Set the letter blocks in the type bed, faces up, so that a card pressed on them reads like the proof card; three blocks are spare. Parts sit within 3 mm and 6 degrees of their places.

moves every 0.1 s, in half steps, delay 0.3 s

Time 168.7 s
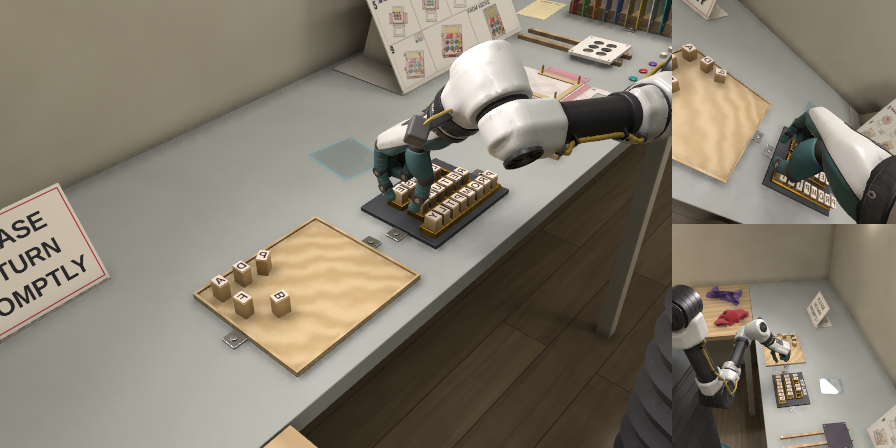C538 R507632434500600499427501568013t515527624i515567625m506544570r490540565l478539558e602596439

R384496456m500500502
R394496460m500500502
R412496465
R441496477m500500501
R469496486
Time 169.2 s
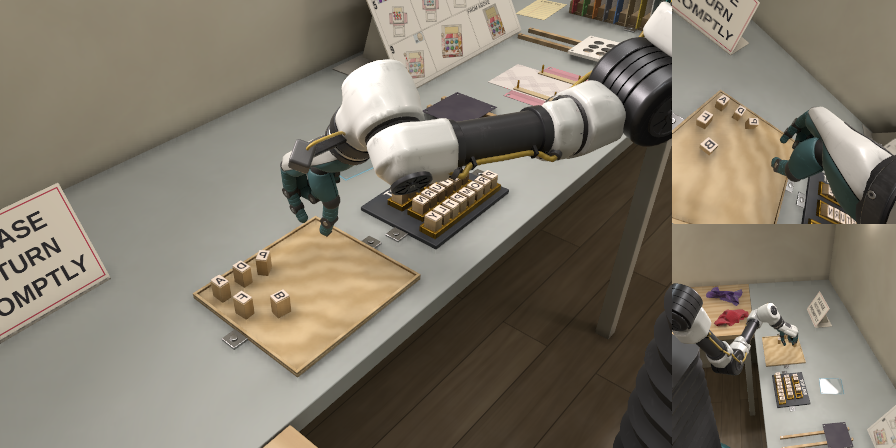C538 R479632423501600500427501568014t515526625i515567625m506544573r490540566l479539560e575587423

R490496495
hold
hold
hold
hold
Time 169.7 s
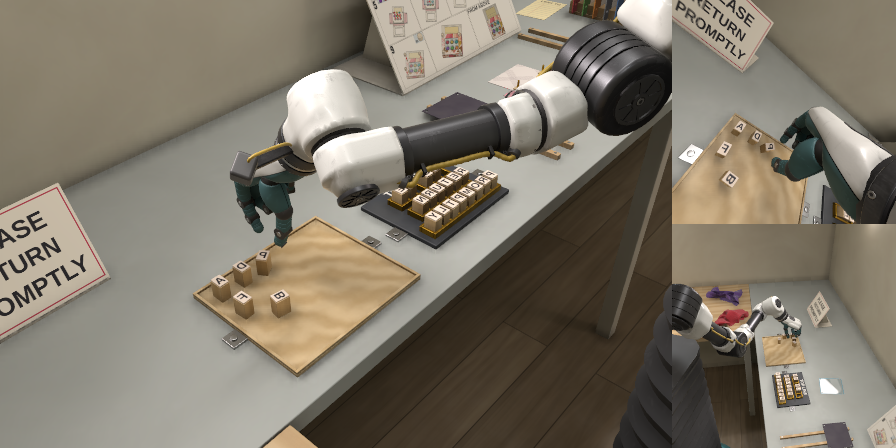C538 R470632420501600500427501568014t515526625i515567625m506543574r490540566l479539560e567582419

hold
R504496500
hold
hold
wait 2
B506501500
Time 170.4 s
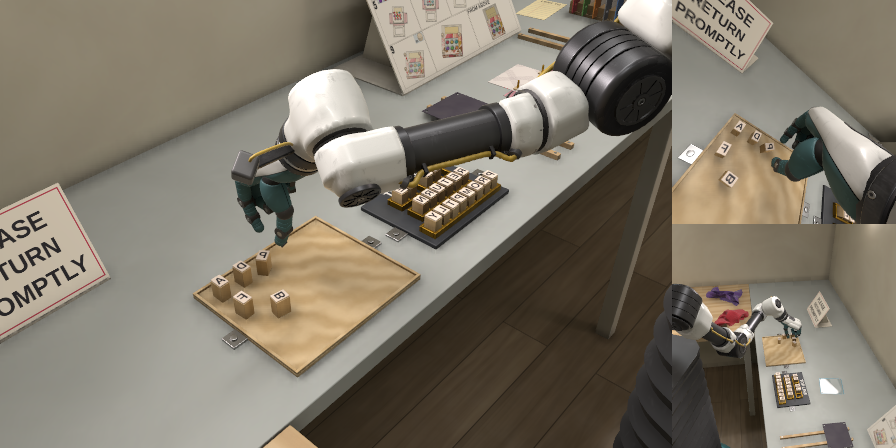C538 R470632420500600500427501568014t515526625i515567625m506543574r490540566l479539560e568582419

B517503500
B528505500
R494502492502500500500 B534507500
B535507501
B531506501
B522504500
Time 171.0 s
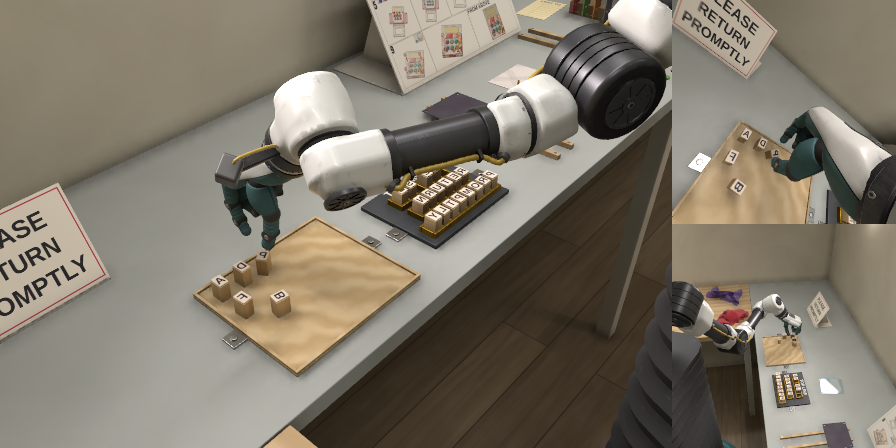C538 R462632414500600500427500568014t515526625i515567625m506543574r490540566l479539560e559582413

hold
hold
hold
hold
hold
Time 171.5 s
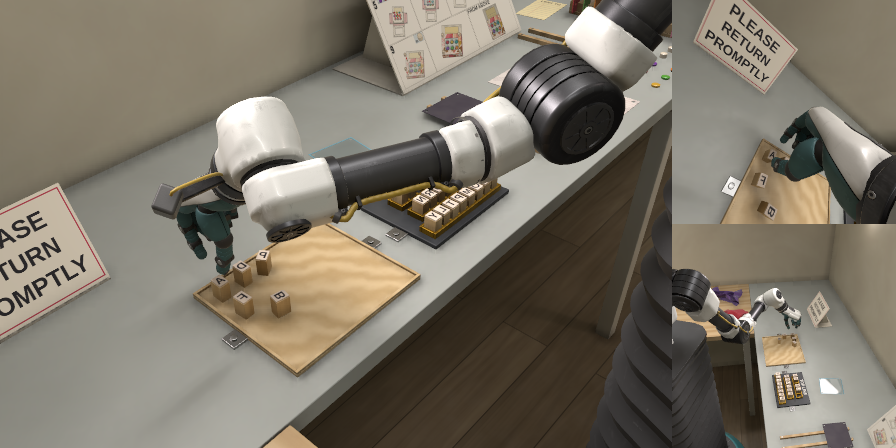C538 R454632408500600500427500568014t515526625i515567625m506543574r490540566l479539560e553583408

hold
hold
hold
hold
hold
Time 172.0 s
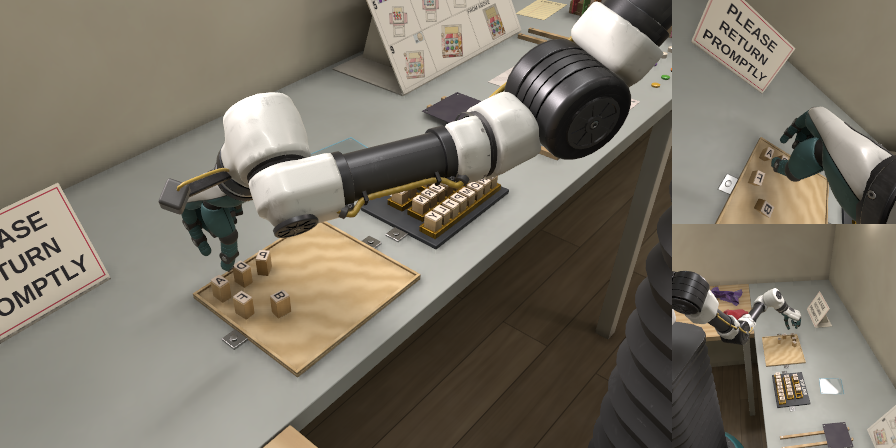C538 R454632408500600500427500568014t515526625i515567625m506543574r490540566l479539560e552582408

hold
R502496500500494500500
R504496500500486500500
R510496507500466500500
R515496511500444500500
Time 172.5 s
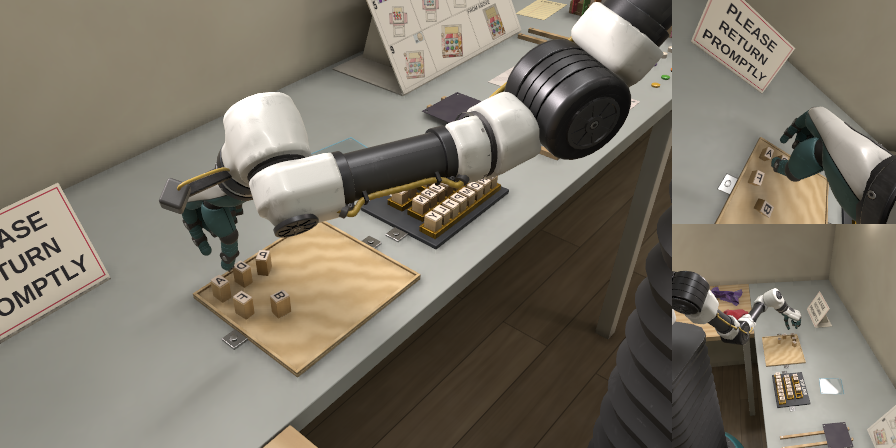C538 R454632409500600500426500567014t515526625i515567625m506543574r490540566l479539560e553582408

R517496517500424500500
R519496519500412500500
R521496519500408502500
R521496517498406502500
R521496517498408500500
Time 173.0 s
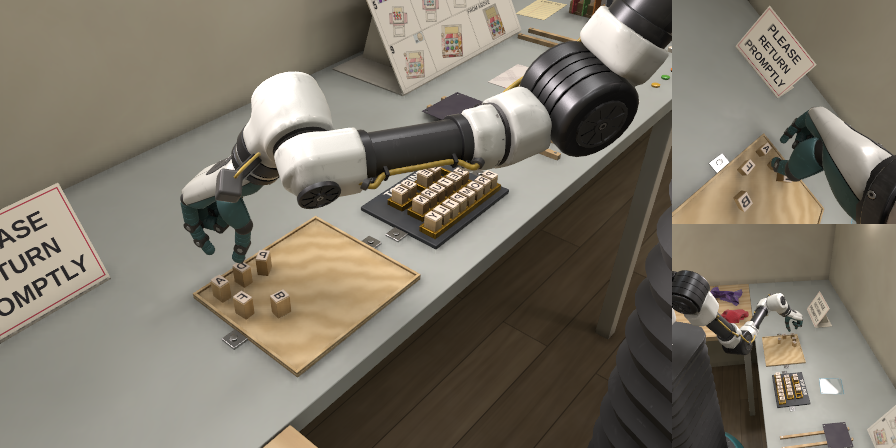C538 R457632412501600501403500524014t515526625i515567625m506543574r490540566l479539560e560588421

R519496517498408500500
R519496517498408500500
R519496517498406500500
R519496519498406500500
R519500517498408498500
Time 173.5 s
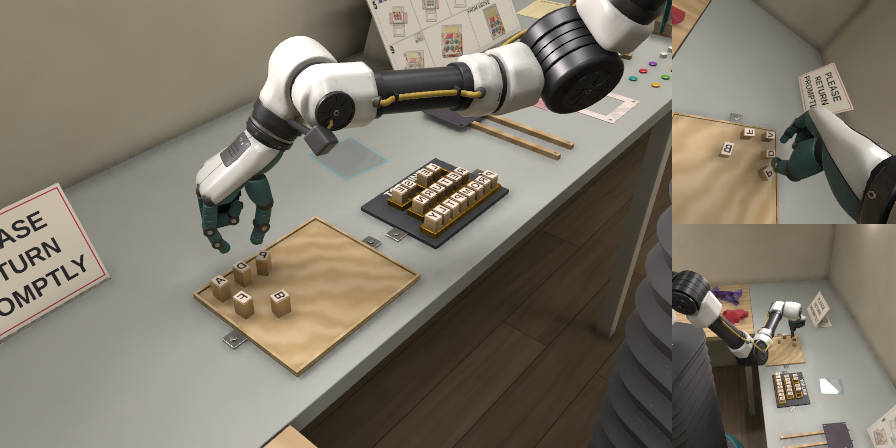C538 R462632416500600501414500448014t515526625i515567625m506543574r490540566l479539560e561584442

R517510517500416498500
R515518513500426500500
R512522509498450500500
R508518502498472498500
R506510500500488498500
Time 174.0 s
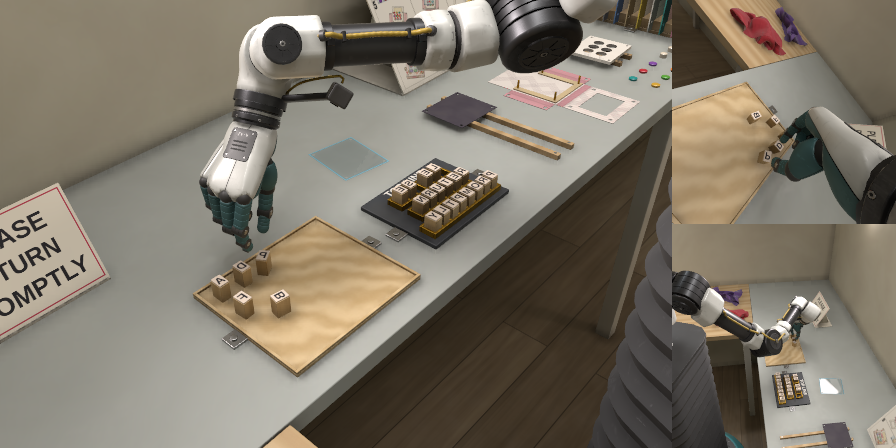C538 R466635421499600501471501404014t515526625i515567625m506543574r490540566l479539560e549575445

hold
hold
hold
hold
R502506500
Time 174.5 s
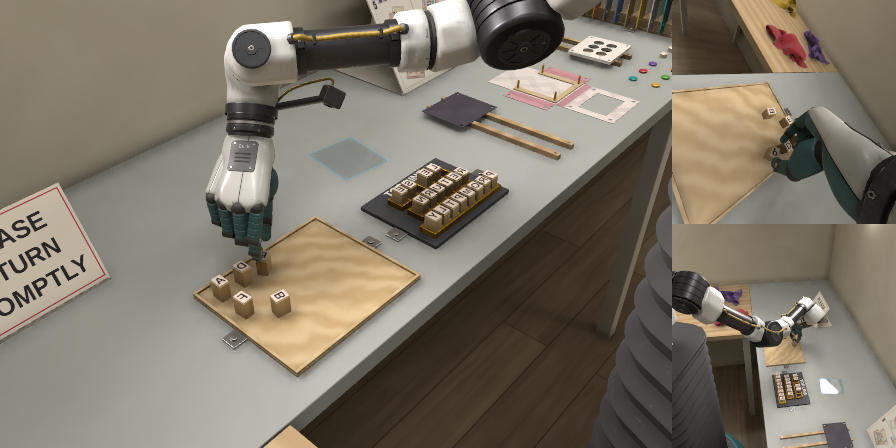C538 R467638421500600500484500401014t515526625i515567625m506543574r490540566l479539560e545573442

R502516500
R504520498
R504516498
R504510498
R502506500t500506500i500495500
Ri500491501
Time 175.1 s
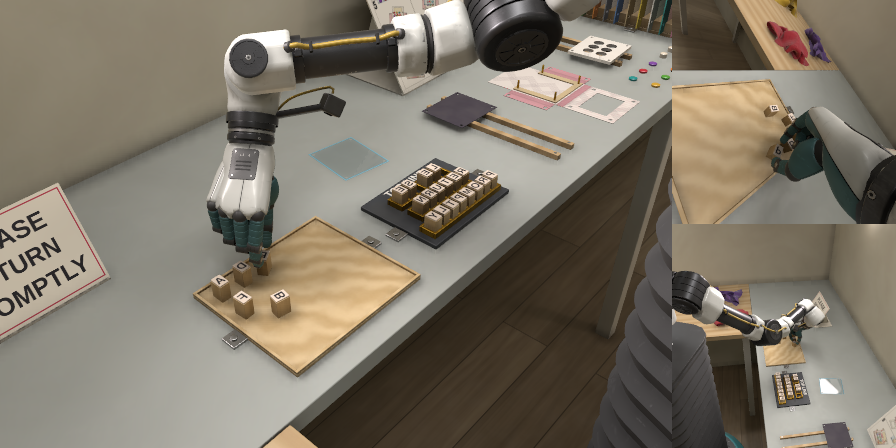C538 R467642421500600500484500401014t515526625i515567625m506543574r490540566l479539560e544572439

R502500500t500506500i500496500
Rt500502499
R504496498t501506498i501495498r500500499l500500499
R504484498t501510497i501490497m500500497r500500497l500500498
R504470498t501512496i502487496l501500497
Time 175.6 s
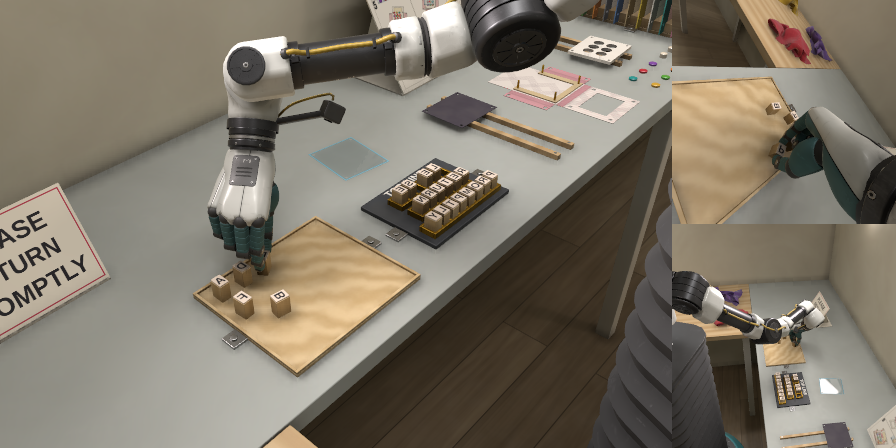C538 R466643421500600500484500401008t515531625i515563626m506544574r490540566l479539560e543572438

R504452500500500502500t501512497m500500497r500500497
R510446505500498502500m500500497r500500497l501501497
R527456520500490500500m500500497r500500497
R546474537500480500500m500500497r500500497l500500498
R573488558500470500500m500500497r500501497l500500498
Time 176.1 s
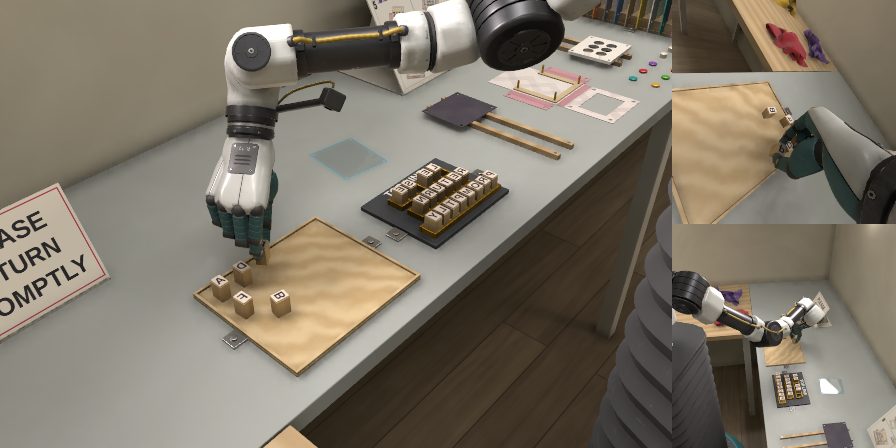C538 R467636421499600500484500401006t515532624i516562625m506544571r490540562l479539556e546573443

R592494573500462500500
R606496584500456498500m500500497r500501497l500501498
R607496586500454498500
R607496586500454498500m500500497r500501498
R607498586498454500500m500501498l500501499
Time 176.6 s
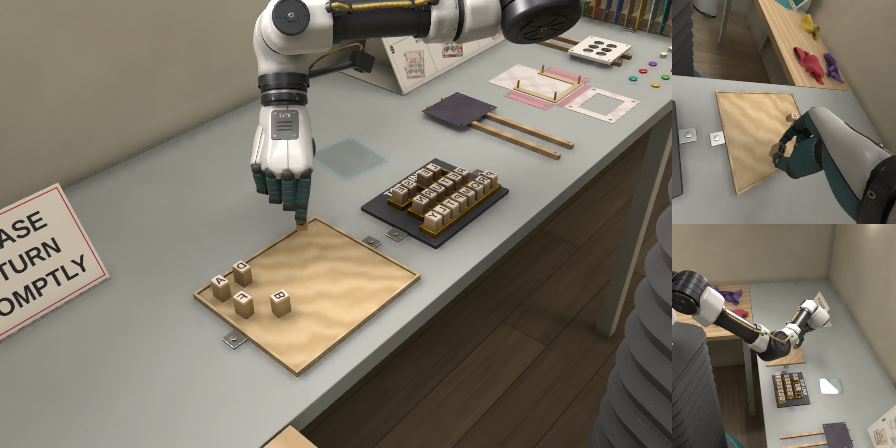C538 R484633436499600501510501401006t515532624i516562625m507544566r490541558l479540553e557571462

R607498586498454500500
R609498588500452498500m500501499r499501499l500501499
R607496588500454498500
R604496584500456498500
R590496573500460498500
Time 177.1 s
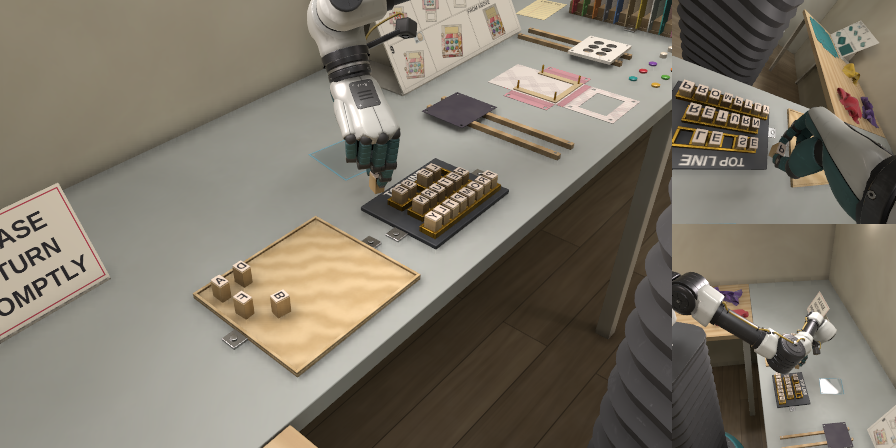C538 R510633457499600500548501412007t515532624i516562625m507545563r490542556l478541551e569554484

R573500560500468500500
R544506538500480500500
R523512519500490500500
R508514504
R504512500
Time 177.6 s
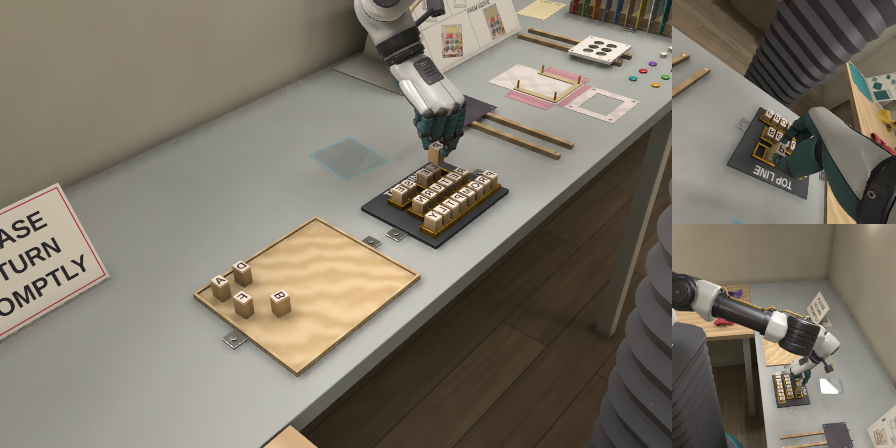C538 R530634474499600500572501430007t515532624i516562625m507545563r489542556l478542551e568531493

R502506498
hold
hold
hold
hold
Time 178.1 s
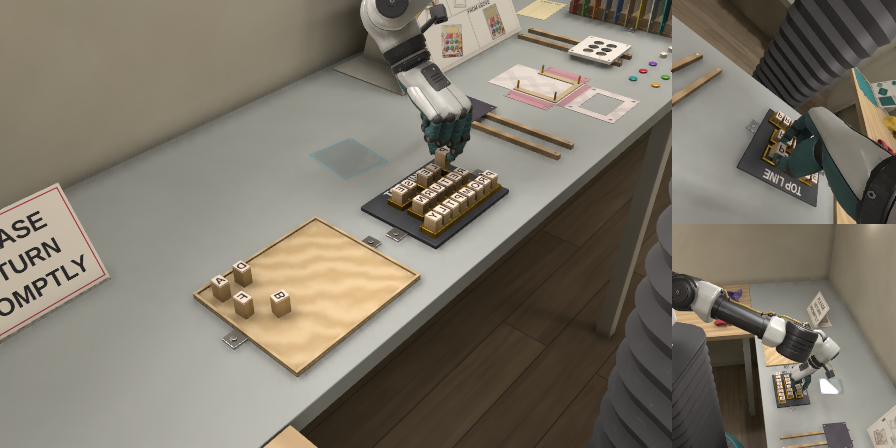C538 R531637475499600500573500431007t515532624i516562625m507545563r489542556l478542551e571537493

hold
R500496498
hold
R500496496
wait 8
R500500498500502500500
R500506498500504498500
R500510496
R500512496
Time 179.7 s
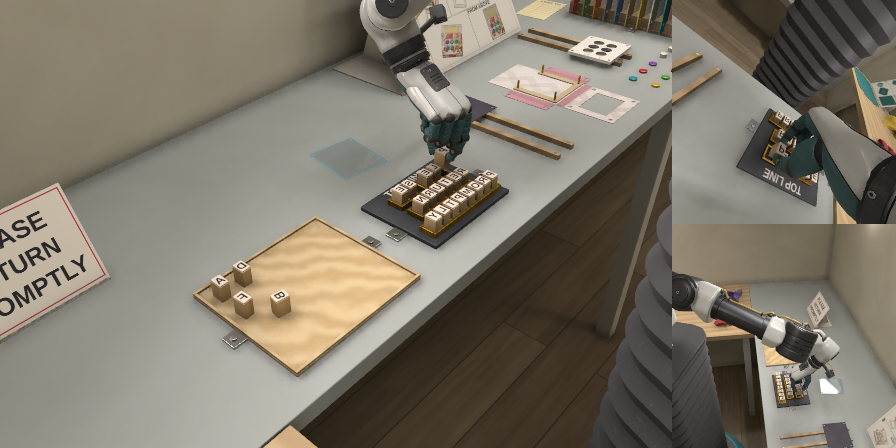C538 R531637475499600500573500431007t515532624i516562625m507545563r489542556l478542551e571538492

R502512498
R500510498
R502504498
hold
hold
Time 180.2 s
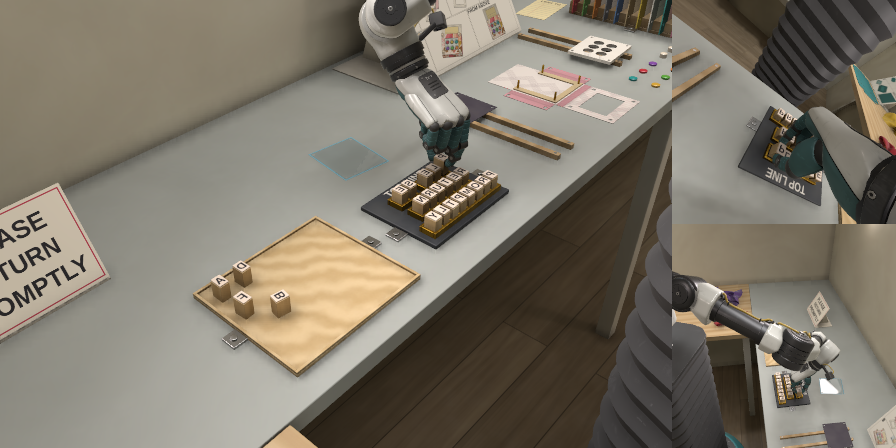C538 R531641475500600499571499430007t515532624i516562625m507545563r489542556l478542551e574545491

hold
R500500498
R500504498t501509498i501492498
R500506498t500503499i500497499
Rt500499500i500501500
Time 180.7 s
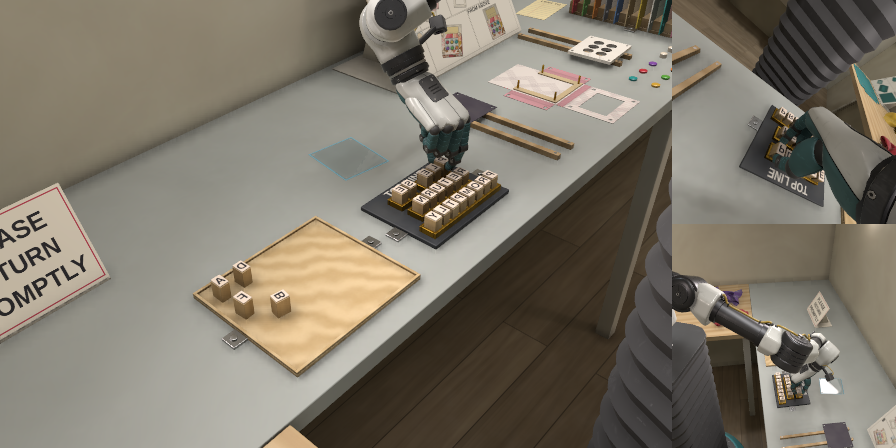C538 R531641475500600500572500430007t515532624i516562625m507545563r489542556l478542551e574546491

Rt500497500i500503500
Rt500497500i500503500
R500490498
R500482498
R500472496502502500500t500499500m500500501r500500501l500500501
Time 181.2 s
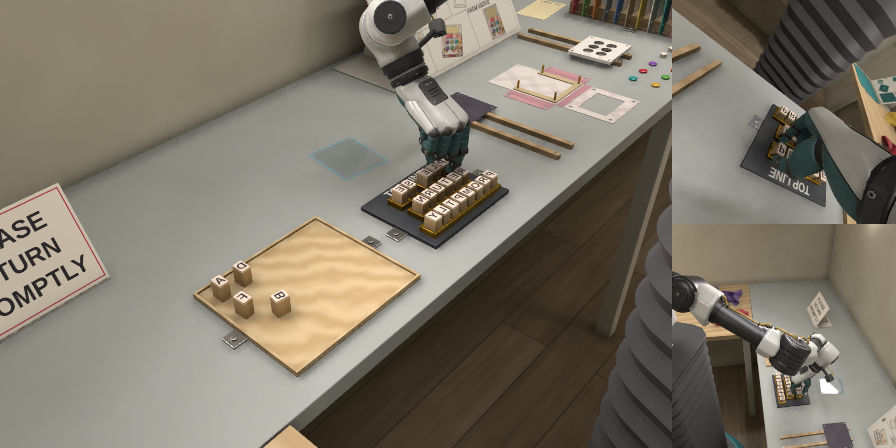C538 R531643475500600500572499430011t515529625i516564625m507545563r489542556l478542551e575548490

R496466496502504500500t501498500i500502500m500499505r500500503l501498504
R483468485500518500500m500498507r500499504l500499503
R465476474500534500500t500499500m500499504r500498507l501498505
R442486459500558500500m500500502r500500504l500500503
R425492446500574502500m500500502r500500503l500500503
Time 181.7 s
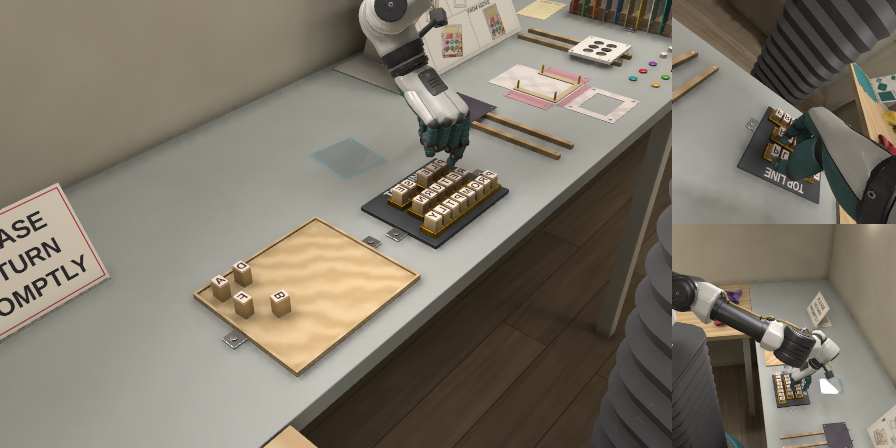C538 R530637474500600500568500427014t515526625i515567625m507544567r490542559l478540554e571539492

R415496439500584502500r500500502l500500502
R415496437500586502500m500500502r500500502
R415496435500588500500m500500502r500500502l501500501
R417496437500588502500m499500502l501500501
R423498440500582502500m499500502r500499501
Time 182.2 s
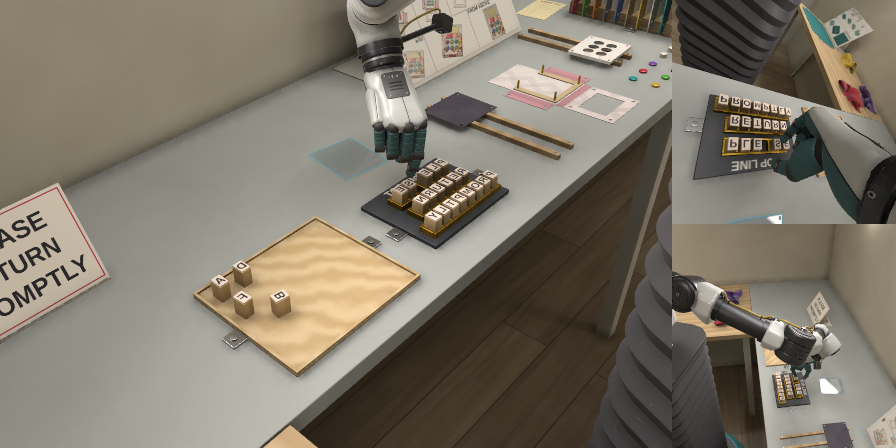C538 R512636462500600501515501401014t515526624i515568625m507543571r490541564l478540558e570543490

R429498442500578502500m500500502
R433498442500574502500m500500502l500499501
R437498444500572502500
R437498444502572504500
R439496445502572504500
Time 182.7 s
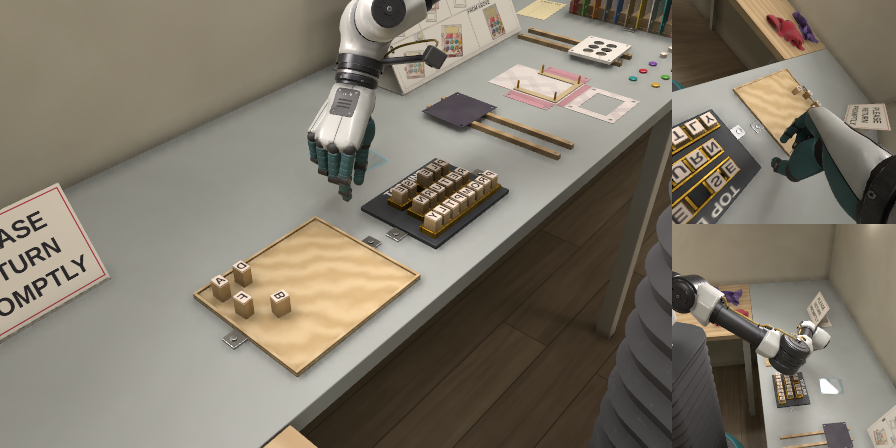C538 R493636448501600500448501414014t515526624i515568625m506543574r490540566l479539559e574554486

R439496443502574502500
R439498439502578502500
R435500436502584502500
R434498432502588502500
R434498430502590500500
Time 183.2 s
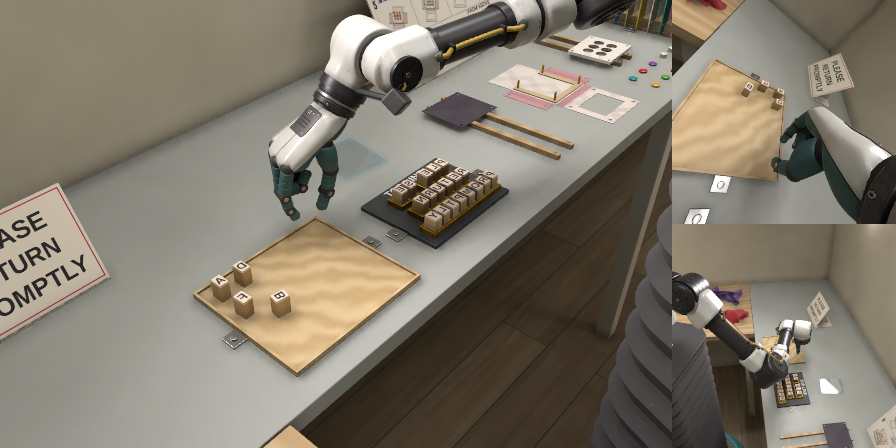C538 R478636435501600499408500461014t515526624i515568625m506543574r490540566l478539560e577579466

R438498430504588500500
R438498428504588500500
R444500433504582500500
R451502439502574500500
R466502456502554500500
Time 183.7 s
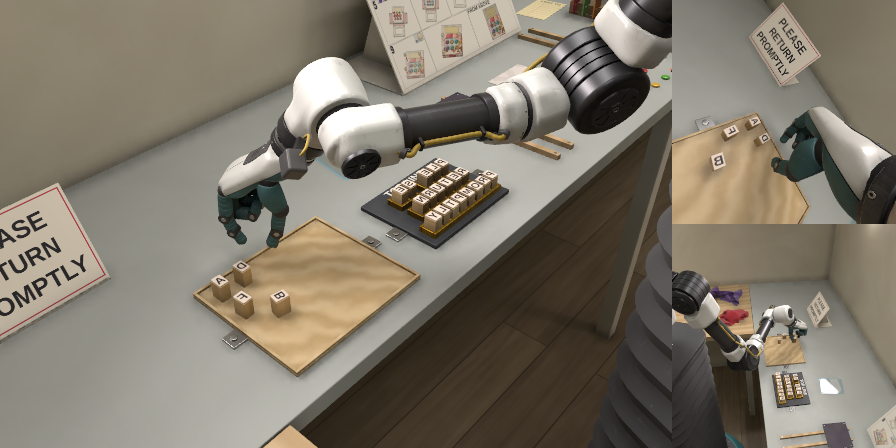C538 R462636418500600499406501534014t515526624i515568625m506543574r490540566l478539560e565590426

R483500475504532500500
R495500490502514502500
hold
R502496498
hold
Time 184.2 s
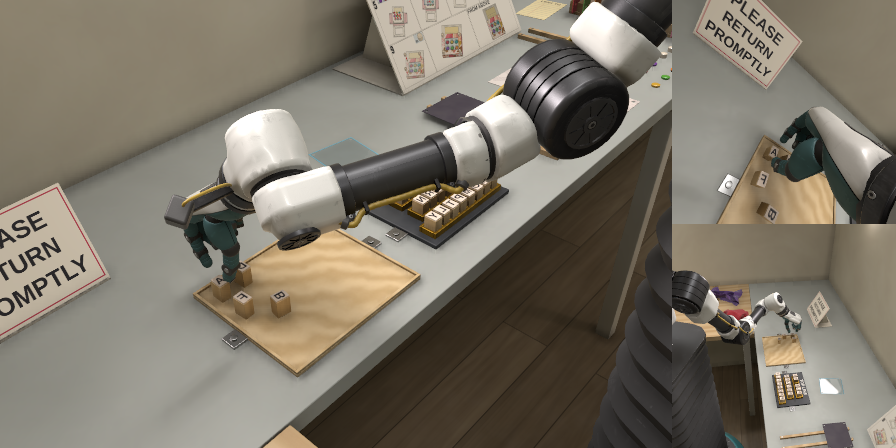C538 R454637409500600500427500568014t515526624i515568625m506543574r490540566l478539560e552582408

hold
hold
hold
R504498500
hold
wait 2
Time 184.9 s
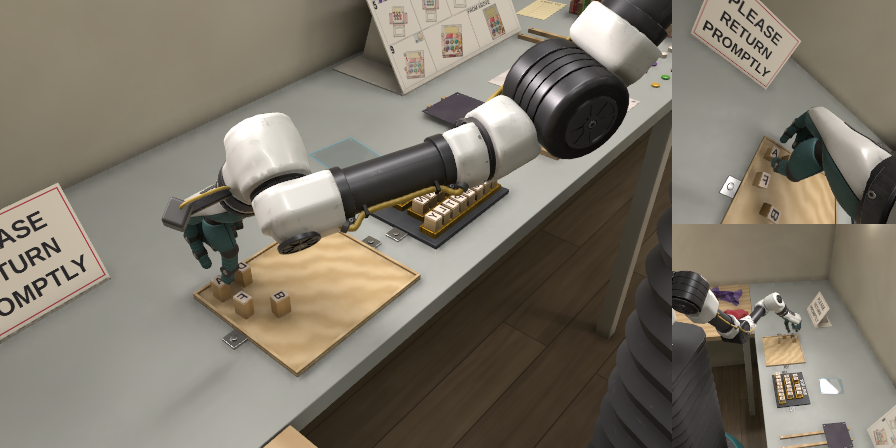C538 R454637409499600500427500568014t515526624i515568625m506543574r490540566l478539560e552582407

R502506500
R504514500500502498500
R504520498
R502516498
R502512498
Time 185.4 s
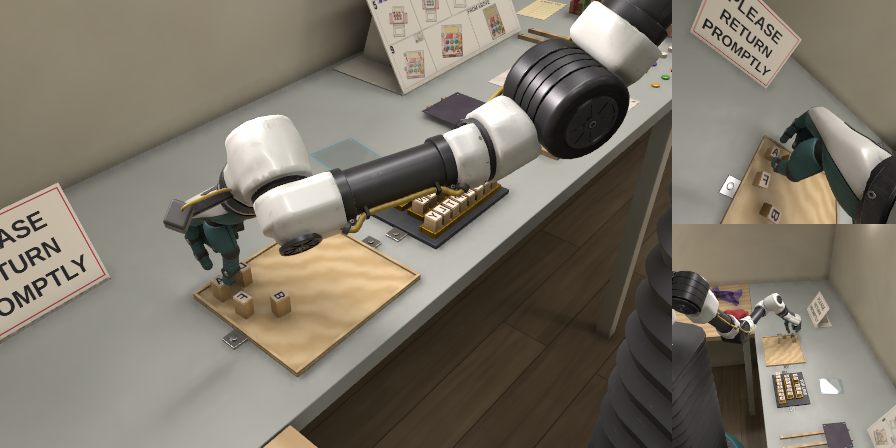C538 R454640409500600500427500568014t515526624i515568625m506543574r490540566l478539560e552582407

R502506500t500506500i500495500
hold
R504500500t500505500i500495500
Rt500505500i500495500
Rt500503499i500496499l501500499
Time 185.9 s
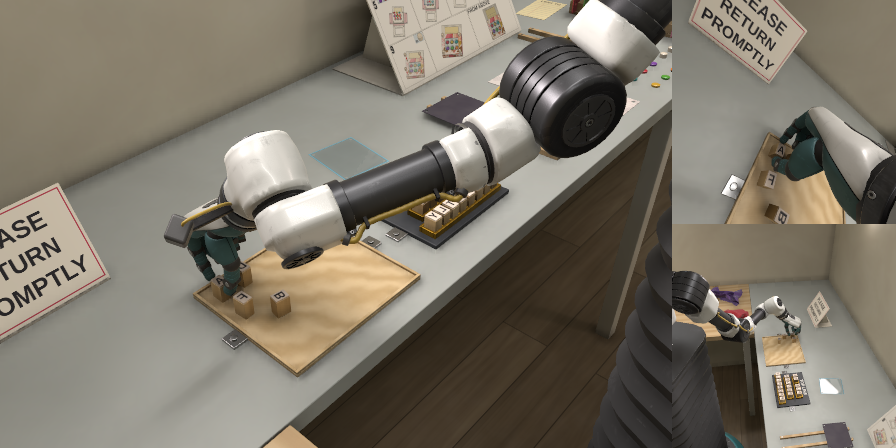C538 R454643409501600500427501569009t515530625i516564626m506543574r490540566l478539560e551581407

R502486498t501507497i501492497m500500498r500500498l501501498
R502472498t501512496i502489496m500500497r500500497l501500497
R504454500m500500497l501500497
R510446505m500500497r500500497l501500497
R525456517m500500497r500500497
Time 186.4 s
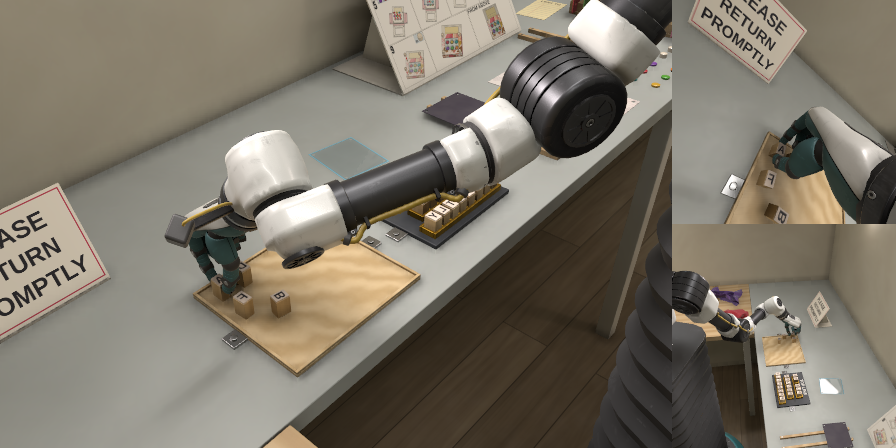C538 R454641409500600500427500569006t515531624i516562625m506543573r490540564l479539558e551581407

R546472537m500500497l500500498
R575488560m500500497r500501497l500500498
R596494577
R607496586m500500497r500501497l500501498
R609496588
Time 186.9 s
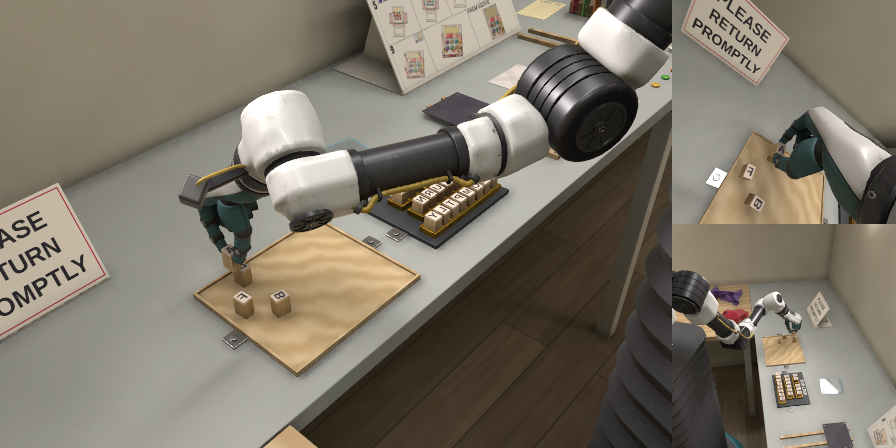C538 R462633416500600500427500569006t515532624i516562625m506544568r490540560l479539554e560588415

R609496586m500500497r500501498l500501498
R609498588
R611498588502500500500
R609498588m500501499r500501499l500501499
R604498584
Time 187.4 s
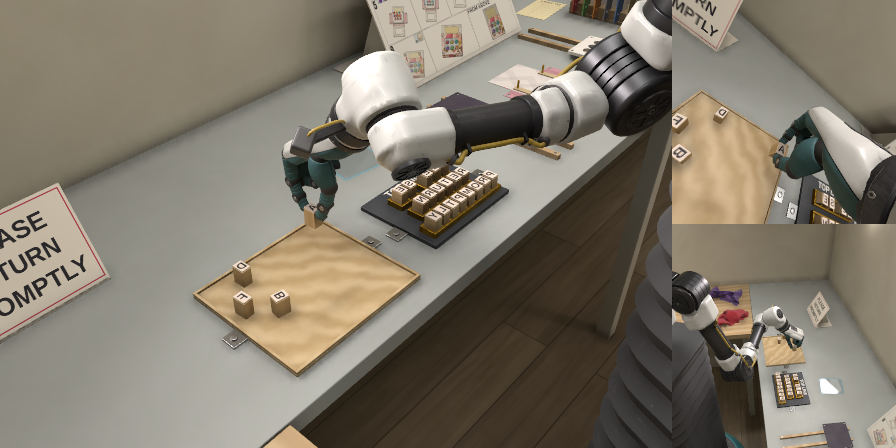C538 R489633437500600500427500569006t515532624i516562625m506544564r490541557l478541551e584592444

R598496579
R586498571
R575500560
R552506539
R527514518
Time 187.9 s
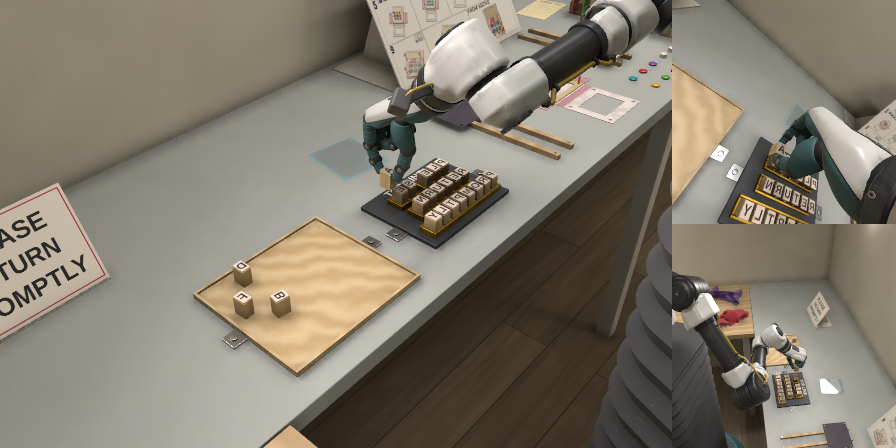C538 R514633458499600501427499568007t515532624i516562625m506545563r490542556l478541551e602569481

R510518505
R502516500
R500510498
hold
hold
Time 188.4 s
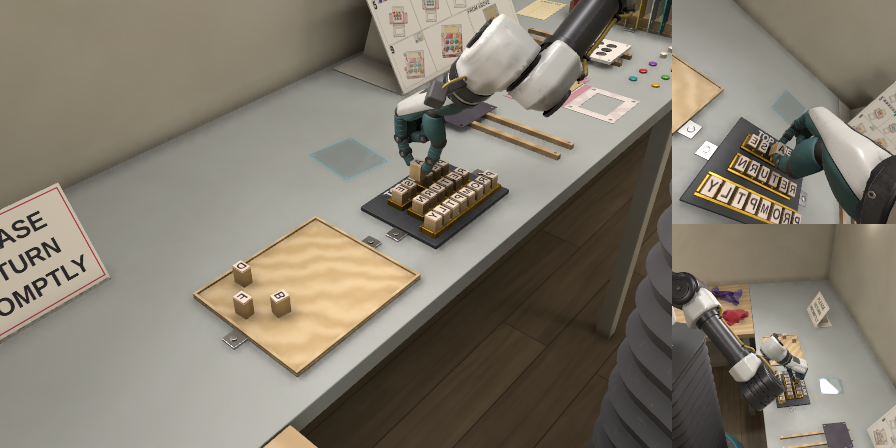C538 R521636464500600500427500569007t515532624i516562625m506545563r490542556l478541551e604559488

hold
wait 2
R496498496
R496498494
hold
hold
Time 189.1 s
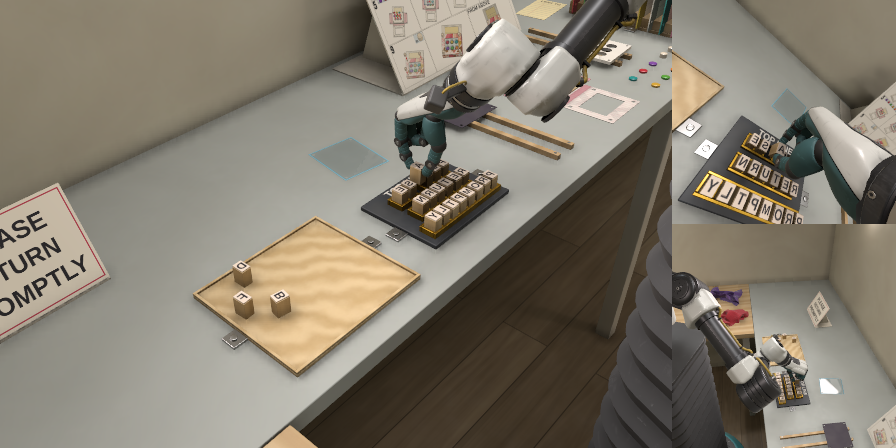C538 R521637464500600500427499569007t515532624i516562625m506545563r490542556l478541551e604561487

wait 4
Rt502511497i501490497r499501500
hold
hold
R500502498
R500508498500502500500
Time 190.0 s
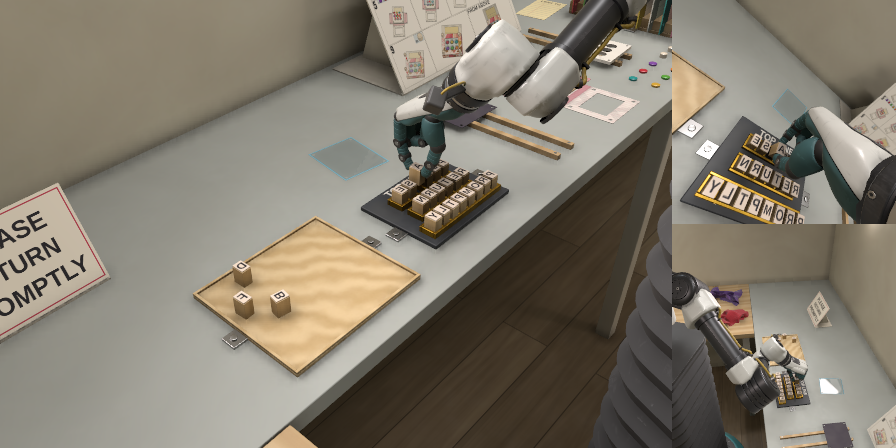C538 R521637464500600500427500569007t515532624i516562625m506545563r490543556l478541551e604562486

R500512498
R498514498
R498514498
R498512498
R500506498
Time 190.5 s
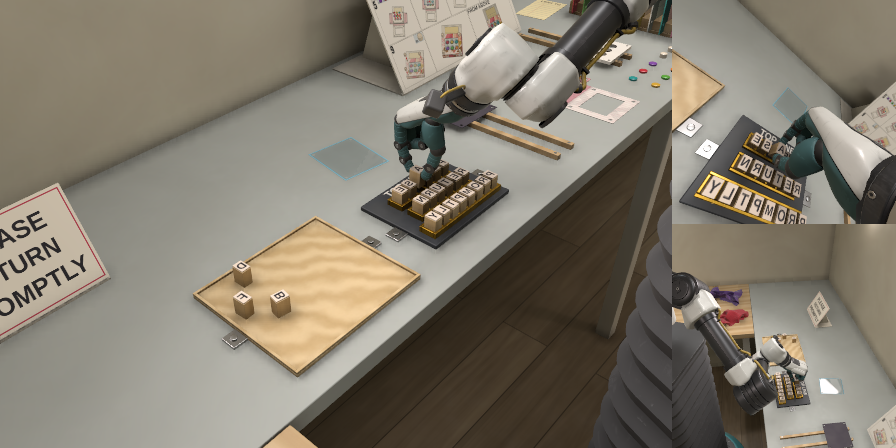C538 R521639464500600500428500569007t515532624i516562625m506545563r489543556l478542551e606565484

hold
hold
R500502498
R498506498t501508498i501493498
R498506496t500503499i500497499
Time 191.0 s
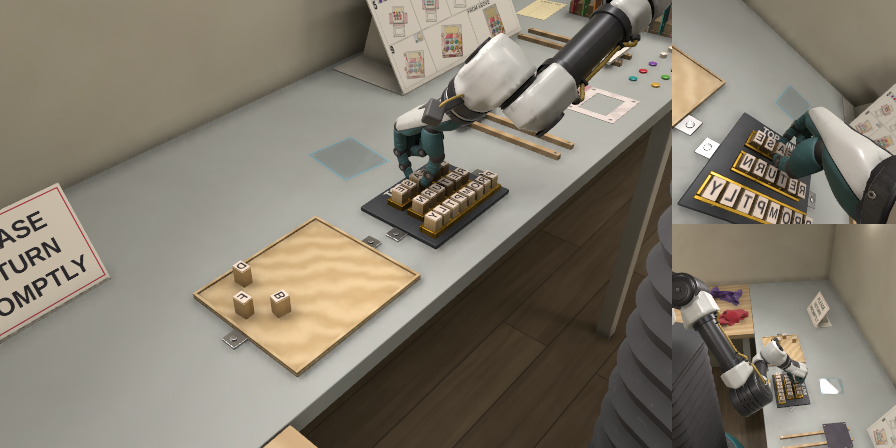C538 R521641464500600500428500569007t515532624i516562625m506545563r489543556l478542551e607567482

Rt500499500i500501500
R500500498t500497500i500503500
R500496498t500497500i500503500
R500474498
R496444494t500498500i500501500m500500501
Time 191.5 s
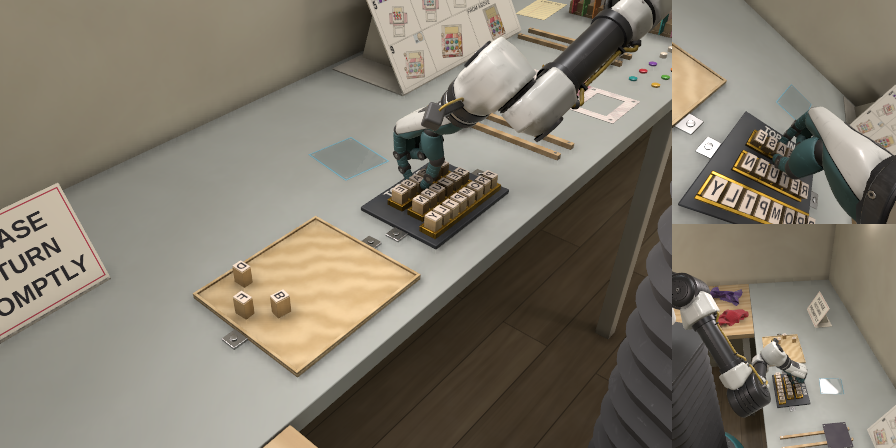C538 R521643464500600500428500569009t515531624i515564625m506545563r489543556l478542551e608568481

R489414475500504500500m500499505r500500503l500499501
R484402455500508500500t500495500i500504500m500500506r500498506l501498505
R481418439500512498500t500495500i500505500m500498505r500499504l501499504
R480446433500514498500m500500506r501497504l501499506
R480466429500514498500m500500505r501498504
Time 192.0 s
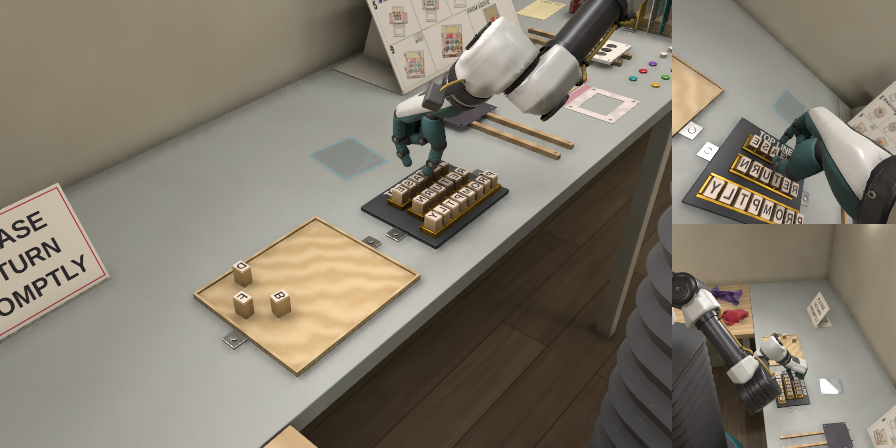C538 R520631462499600500429499570013t515528624i515566625m506544566r490543558l478541551e599557489

R480474429500514500500l500499504
R482484425500516500500r500500502l500500502
R486496421500520500500m500500501r500501501
R500500428500522500500r500501501
R513500443500524500500
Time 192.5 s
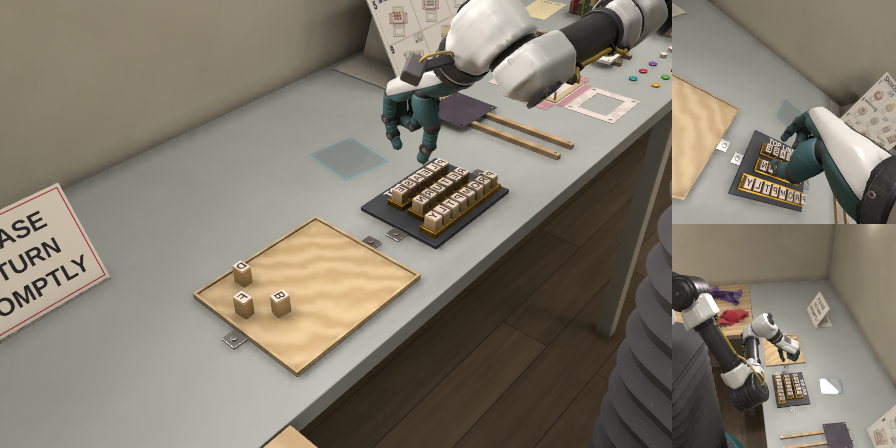C538 R515620446500600500438500578019t515523624i515571625m506544573r491540565l479539559e601585461

R534498470502526500500
R552498493500526500500
R575498520500524500500
R592498543500524500500
R610498568500526500500
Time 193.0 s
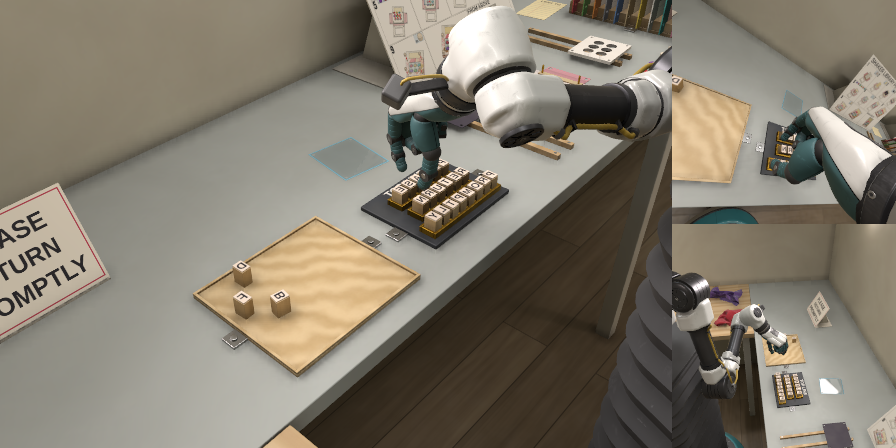C538 R518620433500600500455500589020t515523624i515571625m507543574r491541566l479539559e604596435

R620498583500526500500
R616496582500522498500
R602496574500518498500
R573496554500514498500
R544498532
